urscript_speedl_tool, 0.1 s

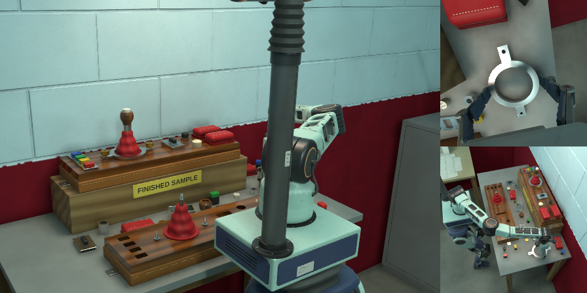R 229 735 1769, 0 100 0, 81 0 58, 117. Base. Camera 751, 1 32 95, 100 -3 0

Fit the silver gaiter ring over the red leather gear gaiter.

speedl(in_tool([-0.009, -0.034, -0.206, 0.01, -0.01, -0.09]), a=5)
rq_move(55)
set_base([0.000, 0.000, 0.00])
